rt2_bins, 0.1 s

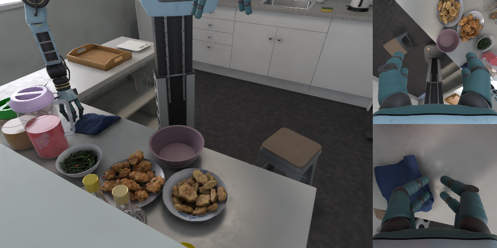R 91 -517 28, 25 9 -97, -69 -68 -24, 20, tips 19 -18 131, 19 18 131, -19 19 132, -19 -18 131. L 495 -5 535, 0 0 -100, 0 -100 0, 112, tips 19 66 131, 19 -66 131, -19 -66 131, -19 66 131. Camera 1120 -270 678, -77 21 -60, 27 96 -1

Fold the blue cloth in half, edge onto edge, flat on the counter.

0 125 126 132 124 134 129 210 128 128 128 128 128 128 128 128 128 128 128 128 128 128 128 128 128 128 0 128 128 128 128 128 128 128 128 128 128 128 128
